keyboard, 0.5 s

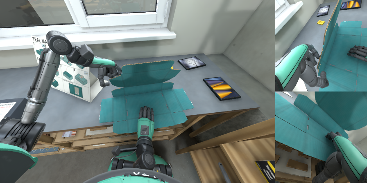R 18 509 173, 6 91 41, 8 -42 91, 96, tips 15 -37 106, 21 130 107, 4 130 108, -13 131 105, -31 125 83. L -115 306 293, 14 96 -22, -62 -9 -78, 27, tips 16 -17 107, 16 -74 107, 7 -44 76, -10 -40 66, -22 -39 60. Base. Head 6 43. Camera 1252, -1 79 62, 100 2 0

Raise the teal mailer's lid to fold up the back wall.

R> thumb 1 0 0 index 0 -1 1 L> f47 s37 i2 e16 l2 index 0 -2 0 middle 0 0 -1
